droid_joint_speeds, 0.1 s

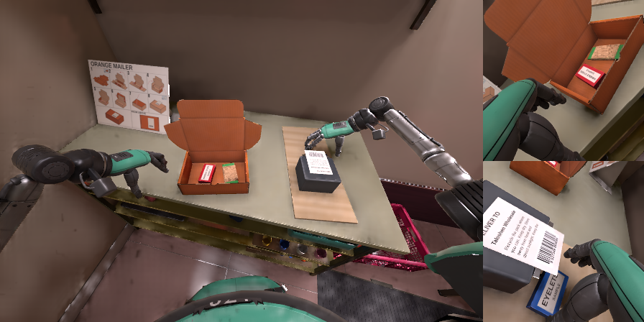R joints 49 52 -34 61 96 -80 -75, 537 -393 68, 0 1 -100, 39 92 1, 96, tips 15 -12 123, 21 106 124, 4 106 125, -12 107 122, -28 104 102. L joints 4 46 0 131 55 -75 -3, 420 212 129, 7 -4 -100, -82 57 -8, 86, tips 15 5 125, 20 -93 128, 4 -99 125, -12 -100 121, -27 -98 106. Torso joints 288. Base. Head -7 44. Camera 116 -10 521, 66 -9 -74, -12 -99 1

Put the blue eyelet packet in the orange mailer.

[0.28, -0.37, -0.13, -0.70, -0.13, -0.15, -0.56, 0.00, 0.000, 0.000, 0.000, 0.000, 0.000, 0.000, 0.000, 0.000, 0.000, 0.000, 0.000, 0.000, 0.000, 0.000, 0.000, 0.02, 0.00, -0.02, -0.02, 0.00, 0.00, 0.00, 0.09, 0.000, 0.000, 0.000, 0.011, -0.043, -0.008, 0.000, 0.000, 0.000, 0.000, 0.000, 0.000, 0.000, 0.000, 0.000, 0.000, 0.000, 0.000, 0.00, 0.00, 0.00]
